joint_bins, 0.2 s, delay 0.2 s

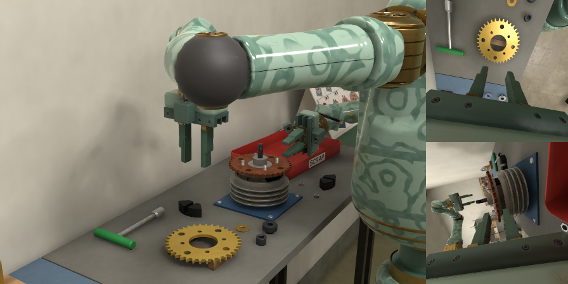R joints 16 49 -40 101 147 -57 7, 376 -118 946, 9 98 -17, 2 -17 -98, 23. L joints 96 72 -94 128 122 -106 -1, 359 305 1052, 1 0 -100, -100 1 -1, 34. Torso joints 390. Base. Camera -196 1081 1402, 53 -79 -32, -83 -56 0

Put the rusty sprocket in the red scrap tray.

129 126 127 129 125 130 129 54 128 128 128 128 128 128 128 78 128 128 128 128
